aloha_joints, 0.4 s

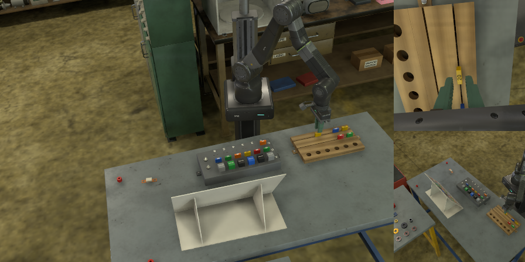R joints -48 38 93 0 49 125, 418 305 70, 0 0 -100, -97 -24 0, 20. Torso joints 501. Base. Camera 1976 -102 1406, -76 -8 -64, -2 100 -9
[-0.845, 0.667, 1.626, -0.002, 0.847, 2.174, 0.18, 0.501, 0.000, 0.000, 0.000]

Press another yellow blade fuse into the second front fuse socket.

[-0.842, 0.677, 1.630, 0.001, 0.831, 2.169, 0.18, 0.501, 0.000, 0.000, 0.000]
